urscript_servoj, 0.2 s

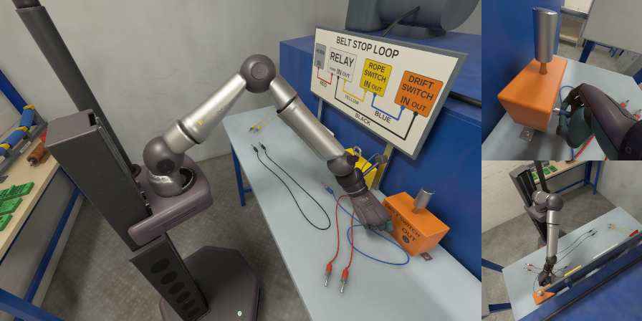R joints 14 61 -31 84 144 -17 -51, 528 -434 30, 38 -16 -91, -39 -92 0, 1, tips 14 35 105, 18 57 108, 6 45 63, -10 43 56, -22 42 51. Torso joints 726. Base. Camera 1 -566 652, 37 69 -62, 83 -55 -11
servoj([0.2527, 1.0708, -0.5344, 1.4739, 2.5175, -0.2926, -0.8871])
rq_move(253)
set_thumb([0.014, 0.035, 0.105])
set_index([0.018, 0.057, 0.108])
set_middle([0.006, 0.045, 0.063])
set_ring([-0.010, 0.043, 0.056])
set_little([-0.022, 0.042, 0.051])
set_torso([0.726])
set_base([0.000, 0.000, 0.0000])

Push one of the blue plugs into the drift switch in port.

servoj([0.2732, 1.0782, -0.4923, 1.4239, 2.4796, -0.3305, -0.8675])
rq_move(255)
set_thumb([0.021, 0.059, 0.090])
set_index([0.024, 0.034, 0.091])
set_ring([-0.010, 0.043, 0.055])
set_little([-0.021, 0.041, 0.051])
set_base([0.000, 0.000, 0.0006])
